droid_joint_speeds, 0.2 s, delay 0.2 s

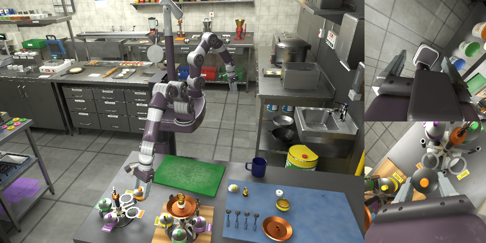R joints 98 36 24 81 -19 22 -142, -40 -696 157, -16 -30 -94, -87 50 0, 61. L joints 46 1 33 109 21 36 -43, 317 387 234, 19 -11 -98, 32 -93 16, 94. Torso joints 824. Base. Camera 404 -1511 1041, -23 84 -50, 97 24 -5

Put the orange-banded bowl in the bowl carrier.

[0.07, 0.32, 0.00, -0.23, -0.04, -0.09, 0.01, 0.46, 0.00, 0.00, 0.00, 0.00, 0.00, 0.00, 0.00, 0.00, 0.000, 0.000, 0.000, 0.00]
